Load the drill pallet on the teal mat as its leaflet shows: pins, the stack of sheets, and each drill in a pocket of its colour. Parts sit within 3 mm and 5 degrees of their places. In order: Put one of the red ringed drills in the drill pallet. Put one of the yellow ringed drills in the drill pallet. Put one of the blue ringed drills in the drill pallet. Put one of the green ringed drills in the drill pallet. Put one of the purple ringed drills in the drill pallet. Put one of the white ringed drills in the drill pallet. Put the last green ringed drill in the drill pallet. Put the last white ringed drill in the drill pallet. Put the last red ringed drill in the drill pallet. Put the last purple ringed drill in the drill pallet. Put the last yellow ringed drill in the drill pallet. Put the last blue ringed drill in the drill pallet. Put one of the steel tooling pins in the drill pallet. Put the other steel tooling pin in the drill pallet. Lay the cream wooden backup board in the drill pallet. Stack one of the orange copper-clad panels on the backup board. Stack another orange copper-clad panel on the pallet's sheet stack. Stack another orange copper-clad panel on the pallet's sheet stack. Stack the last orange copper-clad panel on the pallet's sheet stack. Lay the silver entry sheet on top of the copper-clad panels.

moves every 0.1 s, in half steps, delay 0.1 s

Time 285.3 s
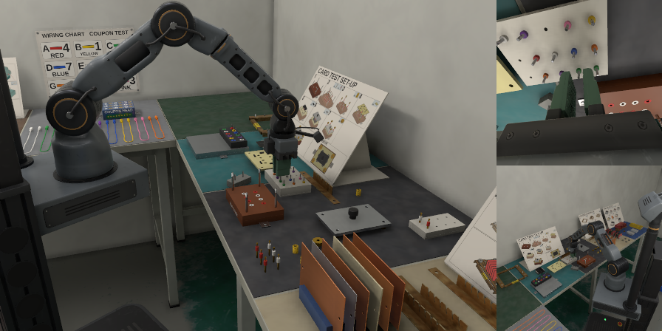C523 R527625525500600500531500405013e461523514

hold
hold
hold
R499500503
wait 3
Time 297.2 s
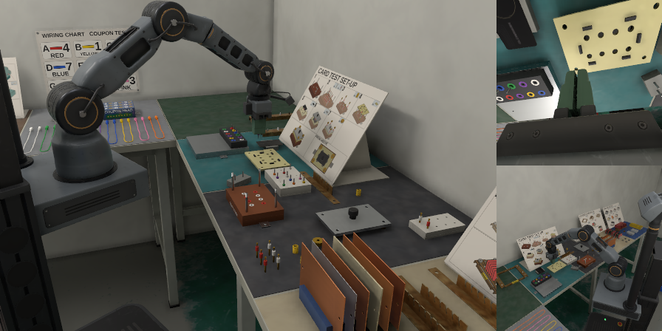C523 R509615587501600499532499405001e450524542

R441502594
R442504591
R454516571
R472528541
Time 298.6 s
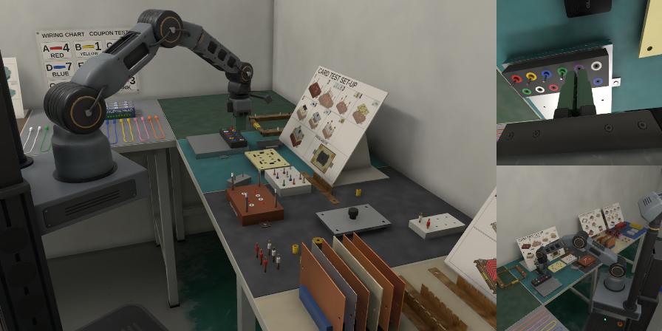C523 R496621607501600500532500405001e445529553

R500512500
R500512500
R500512500
R500512500
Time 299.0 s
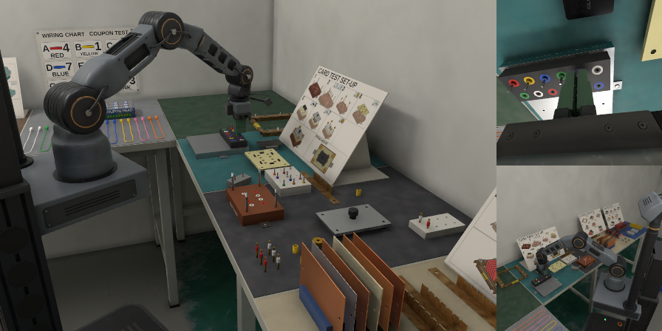C523 R496623607501600500532500405001e446531554

R500512500
R500512500
R500510500
R500506500
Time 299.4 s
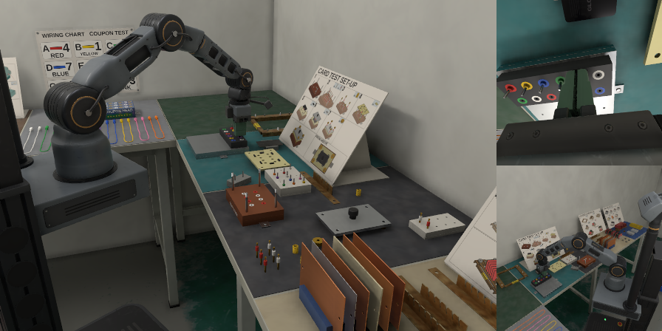C523 R496626607501600500532500405001e446532554

hold
hold
R500502500500500500512
hold
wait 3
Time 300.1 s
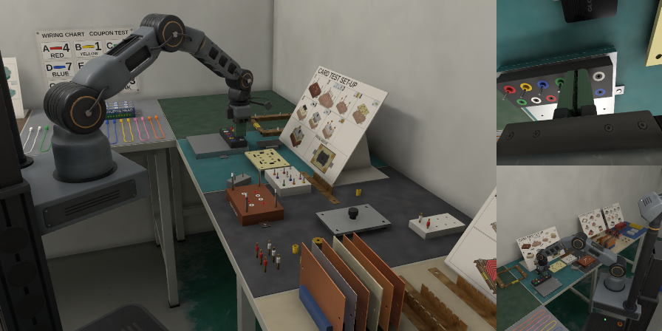C523 R496627607501600500532500405011e447533554

hold
R503486497
R506466492
R519460470
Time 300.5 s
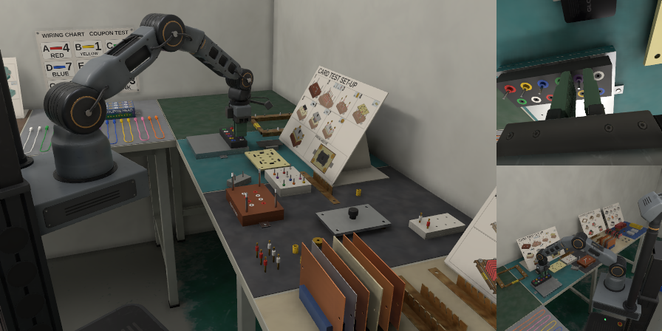C523 R497624607501600500532500405013e446531553

R541478440
R558494417
R562500409
R560498410
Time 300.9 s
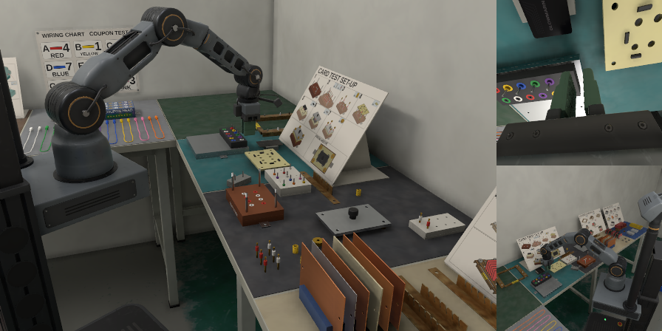C523 R507621592500600500532500405013e450527546

R558500410
R562502409
R560500410
R560500410
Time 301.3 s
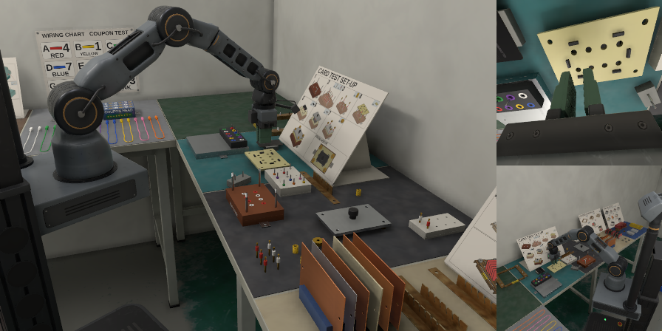C523 R520621573500600500532500405013e456527537

R560500410500502500500
R559502412
R558504415
R549514428
